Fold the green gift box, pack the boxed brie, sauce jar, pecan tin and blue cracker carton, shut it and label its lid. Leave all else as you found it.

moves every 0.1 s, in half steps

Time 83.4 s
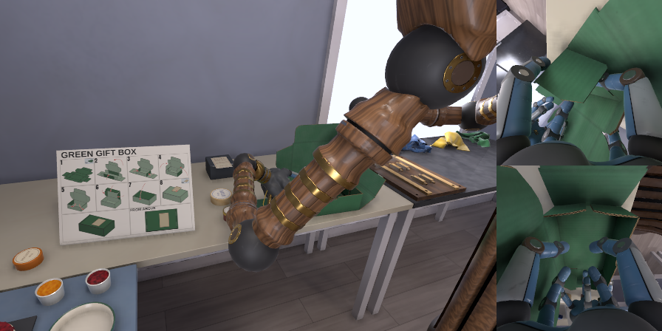C526 R595628503480598495453485413061t500460679i540500679m500540679r460500678e711562499 L557645485579557523445582484056t500546677i585501684m500470679r399498681e508602364

R554462531497500506500
R559468531499500507500
R565476526499500507500
R568484523497500506500e569492473
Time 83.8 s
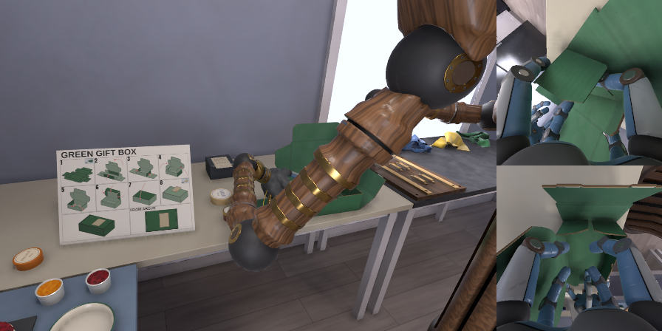C526 R608621509475596493454482413060t500461679i540500679m500540679r460500678e726560495 L557645485579557523445582484056t500546677i585501684m500470679r397498680e508602364

R569486519496500507500t500500499e568492469
R571484517497500508500e569496462
R581478510496500513500e581502448
R589474504494502517500
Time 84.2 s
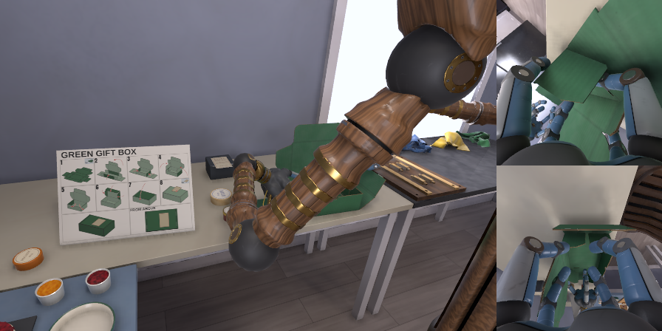C526 R625617513466594491456476414060t500461678i540500679m500540679r460500678e744559486 L557645485579557523445582484056t500546676i585501684m500470679r398498681e508602364

R583478499493510521500
R571488495489518523500
R559498492489524523500
R550502490490526521500
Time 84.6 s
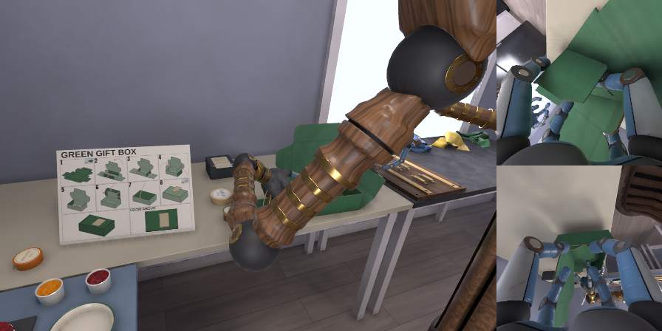C526 R640615512449585491449461423060t500461678i540500679m500540679r460500678e761566464 L557645485578558523445582484056t500546677i585501684m500470679r398498681e508602364

R545502492489526520500
R545502492489526520500
R545502489490526521500
R545504489491528520500e517532404
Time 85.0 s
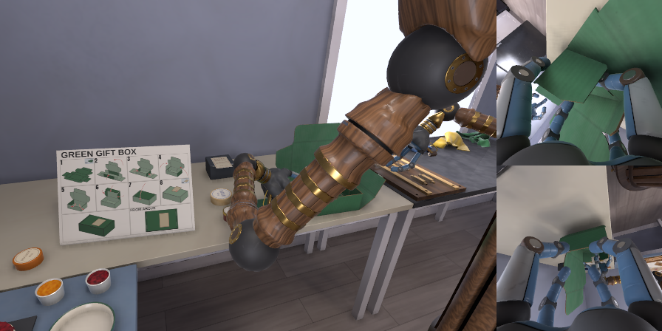C526 R650615510434575497442447438060t500461678i540500679m500540679r460500678e768576442 L557645485578558523445582484056t500546677i585501684m500470679r398498681e508602364

R538514487489530517500
R531524486489530514500
R525530486490530513500e512508426
R521532485489530511500e545456455
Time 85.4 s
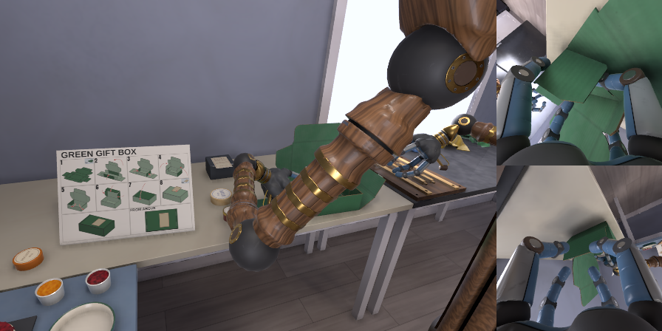C526 R656621508427567508436435458060t500461678i540500679m500540679r460500678e770581421 L557645484579557523445582485056t500546677i585501684m500470679r398498681e508602364

R520536483489530511500e568412483
R521536485490530510500e566400496
R521528485491526508500e548420497
R517520486493520507500e530444499
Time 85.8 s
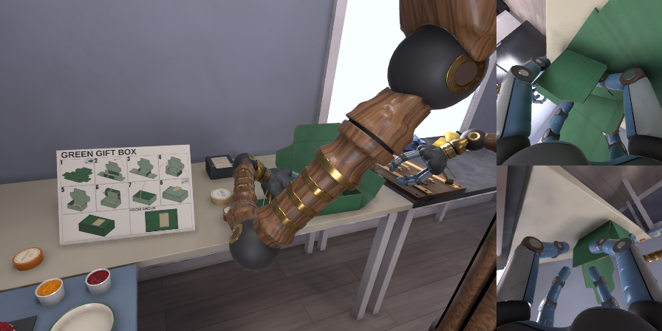C526 R661628505425563519434428477060t500461678i540500679m500540679r460500678e783563418 L557645485578558523445582484056t500546677i585501684m500470679r398498681e508602364

R509512492496512504500e516470501
hold
hold
hold
hold
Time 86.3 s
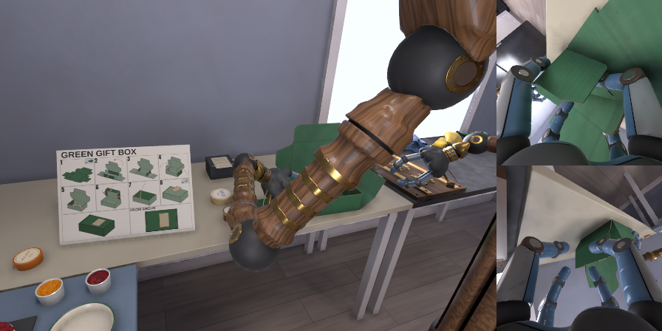C526 R662629505424562521435427480060t500461678i540500679m500540679r460500678e785559418 L557645485578558523445582484056t500546677i585501684m500470679r398498681e508602364

hold
R497498497
R494498497
hold
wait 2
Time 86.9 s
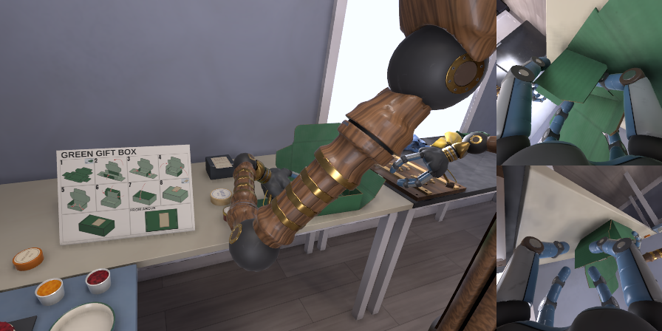C526 R661629505424562520434427480060t500461678i540500679m500540679r460500678e785559419 L557645485578558523445582484056t500546677i585501684m500470679r398498681e508602364

Rt500512502i512500500m500492501r488500501
Ri512500501r484500503
Rt500514500i513500501m500492501r484500502
Rt500509499i513500501m500490500r485500502
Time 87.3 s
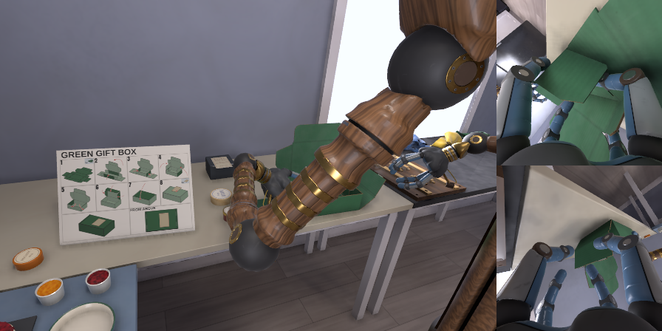C526 R661629505424562520434427480039t500474680i552500680m500532681r445500681e785559419 L557645485578558523445582484056t500546677i585501684m500470679r398498681e508602364

Rt500505499i513500500m500489499r486500500
Ri513500499m500491498r487500499
Ri512500499r487500498
Rr487500498
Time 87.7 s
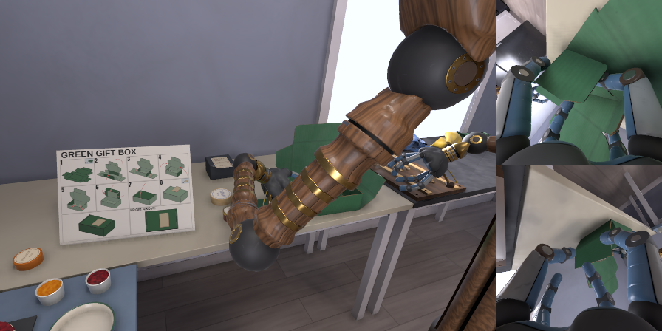C526 R661629505424562520435427480026t500478679i567500679m500523679r429500680e785559419 L557645485578558523445582484056t500546677i585501684m500470679r398498681e508602364

Ri504500500r490500499
hold
hold
hold
R479514493500500503500e500488528
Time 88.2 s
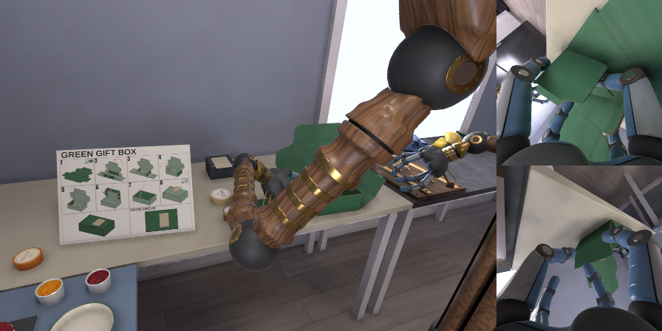C526 R661629505424562520435427480026t500478679i570500679m500523679r421500679e785559419 L557645485578558523445582484056t500546677i585501684m500470679r398498681e508602364

R455528489499500504500e500476562
R436534484497500506500e494472585
R428530481499500507500e483492576
R432514480
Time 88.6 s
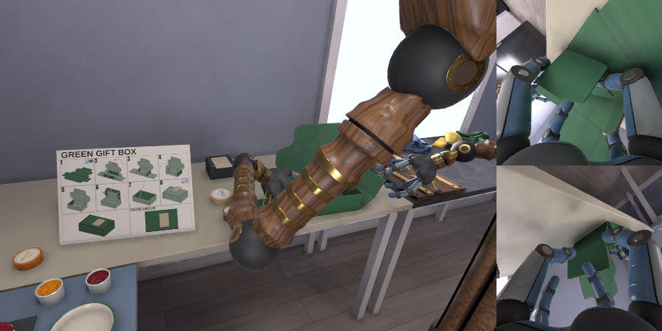C526 R648636502422559519438424481025t500478679i570500679m500523679r421500679e783555434 L557645485578558523445582484056t500546676i585501684m500470679r398498681e508602364

R438496477
R439486479
R439486481
R439490481
